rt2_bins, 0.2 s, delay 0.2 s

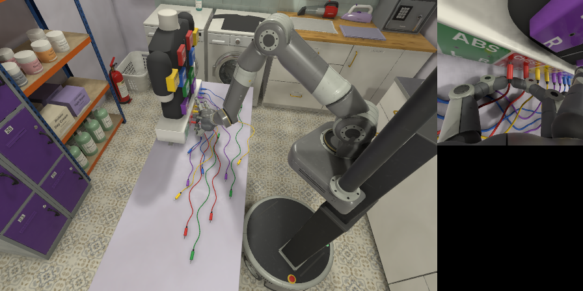R 667 257 40, 74 15 -66, 61 -58 55, 5, tips 0 -16 158, 30 125 157, 0 12 160, -30 121 160. Base. Camera -99 689 887, 51 -39 -76, -58 -82 3

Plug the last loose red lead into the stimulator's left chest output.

0 128 128 128 128 128 128 255 128 132 126 128 126 130 128 123 125 128 122 133 128 128 128
